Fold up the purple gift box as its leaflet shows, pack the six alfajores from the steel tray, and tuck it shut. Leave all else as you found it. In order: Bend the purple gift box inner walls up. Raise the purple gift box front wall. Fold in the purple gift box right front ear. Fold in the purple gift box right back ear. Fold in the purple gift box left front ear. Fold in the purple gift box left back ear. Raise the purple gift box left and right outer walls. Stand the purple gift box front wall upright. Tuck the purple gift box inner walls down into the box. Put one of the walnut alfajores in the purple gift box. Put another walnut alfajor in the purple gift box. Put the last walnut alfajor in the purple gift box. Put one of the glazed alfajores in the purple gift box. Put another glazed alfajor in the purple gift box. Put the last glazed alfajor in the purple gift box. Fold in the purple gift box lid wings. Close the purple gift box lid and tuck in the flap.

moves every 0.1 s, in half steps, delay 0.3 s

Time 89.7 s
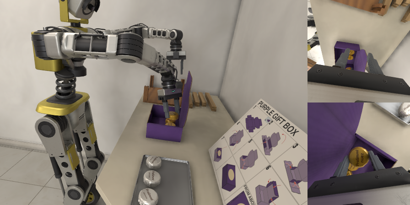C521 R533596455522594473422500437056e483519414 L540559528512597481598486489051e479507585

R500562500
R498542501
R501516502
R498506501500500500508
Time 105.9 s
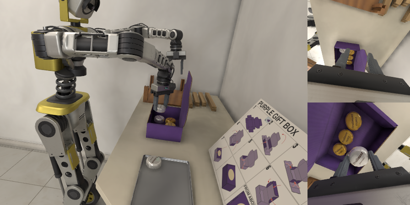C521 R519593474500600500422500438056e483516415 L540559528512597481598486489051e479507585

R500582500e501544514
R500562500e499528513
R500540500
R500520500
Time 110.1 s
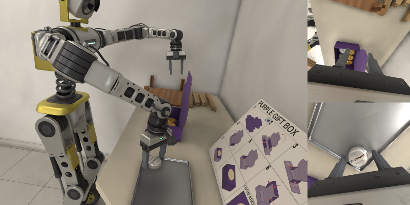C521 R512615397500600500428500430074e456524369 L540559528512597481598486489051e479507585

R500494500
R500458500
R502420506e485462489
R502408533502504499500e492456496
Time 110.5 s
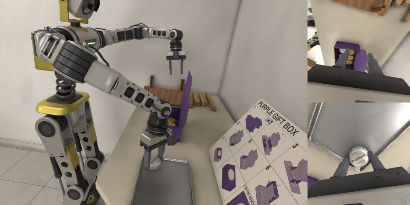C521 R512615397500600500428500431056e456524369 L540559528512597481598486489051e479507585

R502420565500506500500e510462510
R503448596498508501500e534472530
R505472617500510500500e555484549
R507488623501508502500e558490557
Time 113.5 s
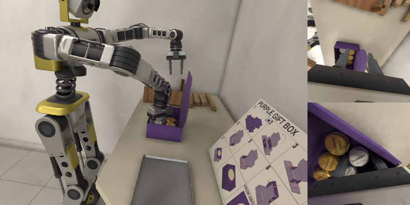C521 R517616458500600500422500437064e481527405 L540559528512597481598486489051e479507585

R503416466511524502500
R503432443518540502497
R504444430524548502500
R503450429526550501496
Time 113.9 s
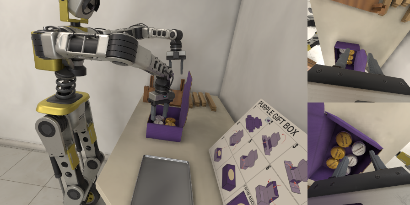C521 R517596456500600502420501440060e479516399 L540559528512597481598486489051e479507585

R506452429523550501500e439492426
R508452430524548502497e439492436 L502502499497500502497
R522454432528546505500 L516514488484500509500
R540458436532540507497 L531528475472502515500
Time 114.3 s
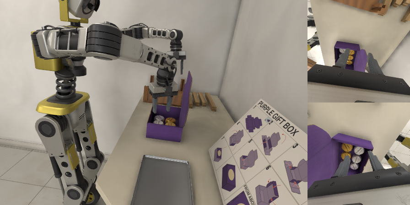C521 R518581441504598520404509475053e465511378 L540559528512597481598486489051e479507585

R563474454531526509500 L539536472464502519500
R579484473530510511500 L539534472463502517497
R581492486527502510500 L536530474466502517500
R576494489525500507500 L533528474467502516500
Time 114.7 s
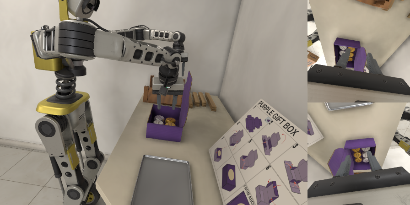C521 R524571427509592538401506508047e458514371 L545563525504594467599492490048e483513581

R556496492518500504500 L523520481478500511500
L510508493491500504500
R506500498
R499500498
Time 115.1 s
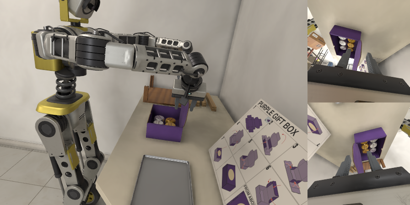C521 R541569423504583556401498510047e468520381 L552569519492583445599503489045e489522573

hold
hold
hold
hold
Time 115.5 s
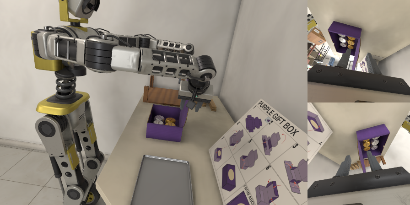C521 R542569423504582557401497511047e469520382 L553570519491582443599503489045e489522572

L503498500
hold
hold
R501504502500500500491e502494503 L499504498500500500493
R502522516 L497522485
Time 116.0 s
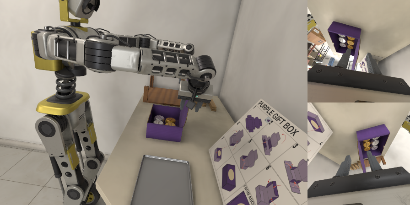C521 R542569423504582557401497511047e469520382 L553569519491582443599503489045e489522572

R504540529502500499485 L496542471500498500493e501516494
R503552535 L496552464e505518489
R502550533 L495550466e503516488
R501532522 L495530479
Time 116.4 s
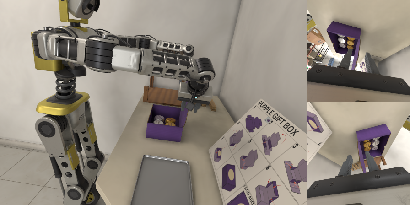C521 R543574426504582557401497511031e470521383 L552574516491582443599503489030e489524571

R503508508500500500470 L498508494500500500470
R500500500
L500500500
hold
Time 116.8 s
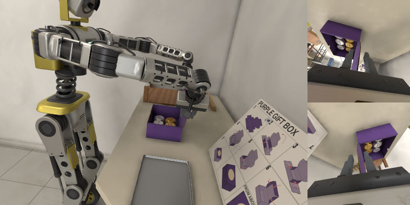C521 R543581431504582557401497511003e471524385 L552581511491582443599503490003e490526569

R498498501500504500500 L498500501500496500500
R491498501499524498500 L490500500502478499500
R481498504499544498500 L480500500502458499500
R474498509499552498500 L473500497502448499500
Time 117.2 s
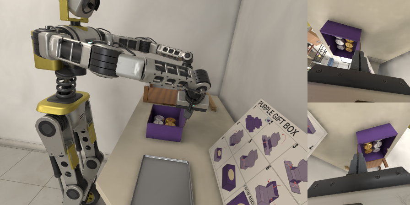C521 R543581431504582557401497512002e471524385 L552581511492582443600503491002e490526570

R475500510499554498500 L472500495500446497500
R475500513498554497500 L473502493500446497500
R475500513499552496500e476452483 L473502493500446497500e475462530
R478502514499548496500 L476502490500450497500e485460516
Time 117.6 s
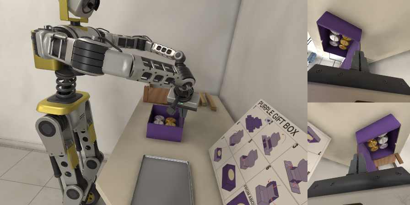C521 R538581432526582551411499546002e461520373 L547581511514582445597501526002e482523584

R481502514500546497500 L477502489499456498500
R482502516500544497500e501482504 L479504488498458497500e495494504
R481504518501544494500e502514499 L478506486498456494500e500518503
R484506519503544493500e507536500 L479506485497456492500e504534499
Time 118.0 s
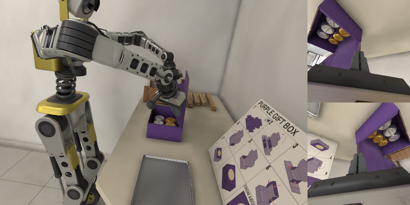C521 R534581435546580538434502575003e457510371 L541581509537581453581498559002e478517588

R486506522504548492500 L483508483495452494500
R488508524505552489500 L483508480494450492500
R488508524505552489500 L482510478492448489500
R490510524506550488500 L484510477490448490500
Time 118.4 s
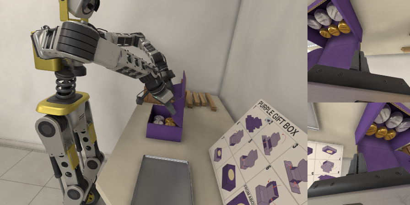C521 R530582439561577520463504593002e459515372 L537582506555577467556495583002e478522588

R490510524508550487500 L486510478489450488500
R492512523507546483500e544536554 L488514479488454484500e532538442
R487520517505532472500e533542545 L483522487488468474500e518544457
R481528508501516460500e516554533 L479530495492484461500e505556472
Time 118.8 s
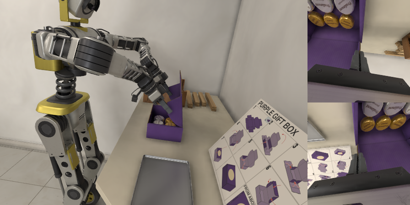C521 R527583444572569498502502600002e467523380 L533583501571569487519498598002e485530578

R478534504496504454500e508564524 L478536501493496453500e493562483
R480538500494498450500e503568528 L481540504497502451500e489562485
R484540499491496447500e495578528 L484542504497504448500e488564479
R488538501490496453500e485584523 L488540504498504452500
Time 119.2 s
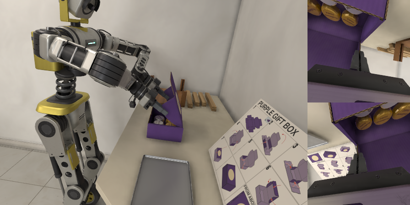C521 R524588447585551487517497599002e472531387 L530587500586551495504503600002e487537572

R493522500495498472500 L491524501500502473500
hold
hold
hold
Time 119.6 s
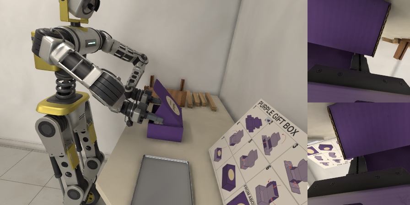C521 R521596447598516488513497599002e470547392 L527596500598516491508503600002e485551568

R500500500500500500518
hold
hold
R500500500
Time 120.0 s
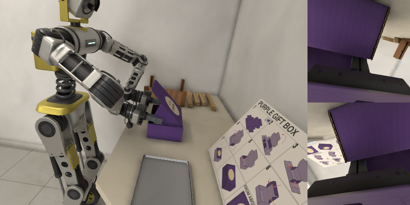C521 R521596447598516488513497599014e470549392 L526596500598516492508503600002e485552567

R491498501
R461494504e482522488
R434490501495498504500e466534473
R435486485487494517500e458516452 L500502500500500500500
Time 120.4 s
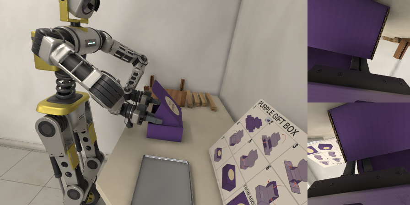C521 R520596447598516488513497599020e470549392 L526596500598516492508502600002e485552567

R452484468478490531500e458484434
R475478459469486542500e468448432
R491470460464482546506e481420440
R503456473462476543500e492404454
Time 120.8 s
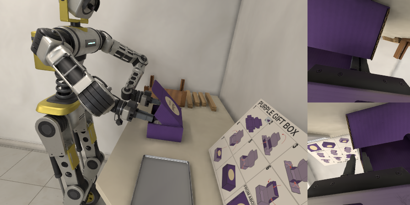C521 R507593444596527490508508599020e461552383 L526596500598515492508502600002e485552567

R512446489462470540504
R516440496459468539500
R514440495459466539505
R514438495459466539500
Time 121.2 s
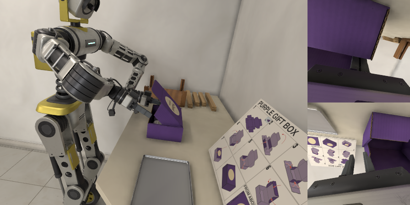C521 R507584438584554494484534593031e459533372 L526596500598515492508502600002e485552567

R514436499460464536509
R515432511461460531500e506418518
R518430524463456527510e512422531
R520432538463454524500e520430542
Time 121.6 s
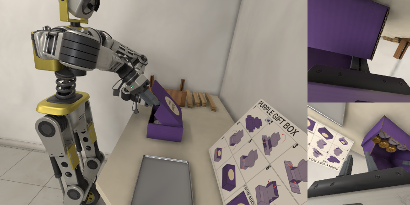C521 R510570437568574495451551571045e458513372 L526596500598515492508502600002e485552567

R520440552467454519500
R520468579474464512500
R519496602482476506504
R518512613490482503500e559488605
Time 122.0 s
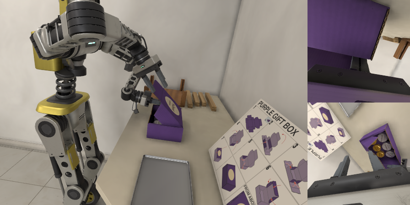C521 R515555445556583495423554535055e462498380 L526596500598515492508502600002e485552567

R515514613491484501500
R515514613490486500500
R513514604493486500500
R507508561
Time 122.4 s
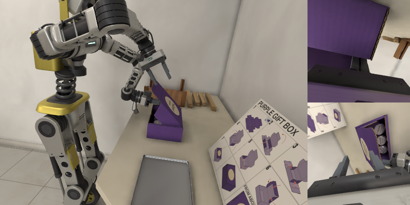C521 R519556469554584494417554516059e475495403 L526596500598515492508502600002e485552567

R503502518500498500500
R502500499
hold
R497506500
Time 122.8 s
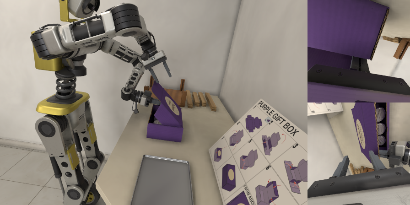C521 R520557483554584494416554509059e479497416 L526596500598515492508502600002e485552567

R483524500499498498500
R474542502499496496500
R475554503501498494503e506514508
R486562501500500493500
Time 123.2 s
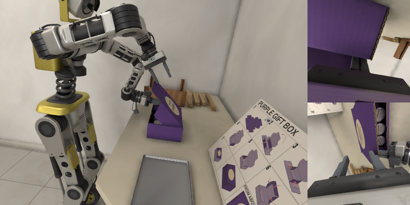C521 R519560483554584494417555509059e480497416 L526596500598515492508502600002e485552567

R500566500497500490496
R513564498498500487487
R522556496499500486500
R525546497499500486500 L499500498
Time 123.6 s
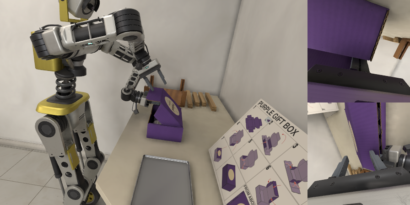C521 R515571483559580495420560508057e481501419 L526596501599515492508502600002e485553567

R515530497
L499500498500500503518
hold
hold
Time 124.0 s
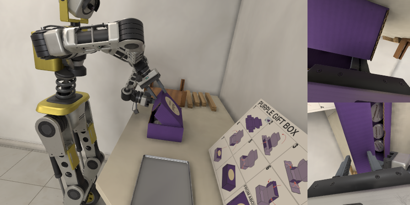C521 R519580483566575494425566507048e483507421 L527596500599515492508502600002e485552567

hold
L492498503
L459492505
L432490515505502504500e475520528
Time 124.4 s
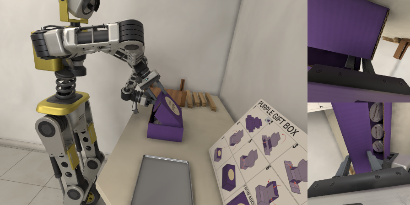C521 R519580483566575494425566507048e483507421 L526596500598516492508503600020e485552567

L442486547513504518500
L475484572522510534497
L519490568525520541500
L552500549521530546496
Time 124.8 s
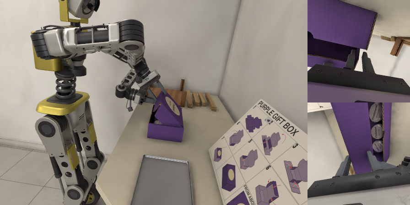C521 R519580483566575495425566507048e483507421 L515594505597522491509499600020e480553574

L572506532516536545500e467394563
L579508517512540543497e483406532
L577510504506536540500e507424503
L571510493503532538500e531422468
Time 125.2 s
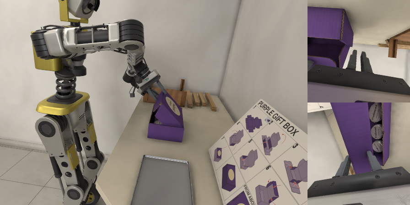C521 R519580483566575494426566507048e483507421 L524593517582554479532489594013e473531592

L559508487499526530500e543422450
L541502488498514518500e531444458
L522502489498506511500
L515506489497506510503
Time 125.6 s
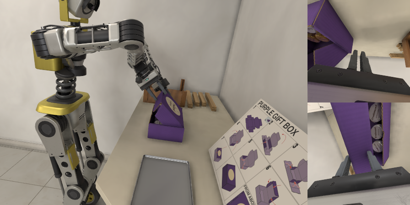C521 R519580483566575494425566507048e483507421 L540595516558573464555497583010e478514588

L516506488496506508503
L516506488499504508495
L516506488499504508500
L517506490499504508500e517484466
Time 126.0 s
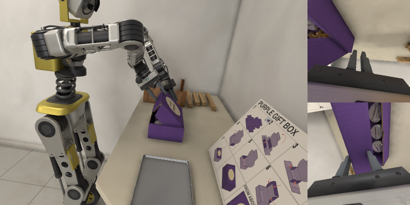C521 R519580483566575494425566507049e483507421 L544596514551576460559503581013e481510582

L517506490497504507500e512500479
L517504490499504506500e509508486
L519504489500504507495e509516491
L526506481497508512500e508544504
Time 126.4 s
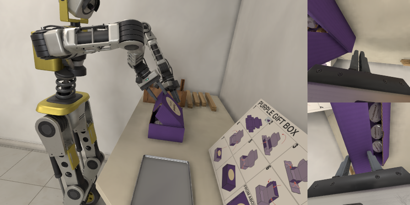C521 R519580483566575494426566507049e483507421 L548597511545578457561508578005e486505573

L537510473495512516500e513572501
L544514468492512520500e517584486
Re500500500 L543514464492512520500e521582465
L531520443491512521500e526572437
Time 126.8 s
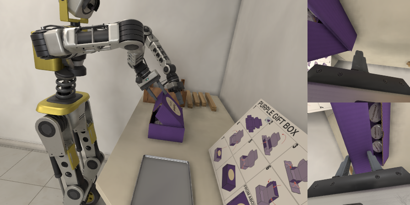C521 R519580483566575494426566507049e483507421 L554598508536581453565515575000e489514572

L514530416488510524500e524568416
L490530418488506524500e518548426
L473522443493502525500
L464510474498500524500
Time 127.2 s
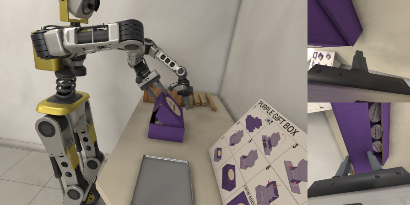C521 R519580483566575494426566507049e483507421 L560603495517582445567532567000e494530559

L460504492500500520500
L474500502501500512500
L487502502
L493502500
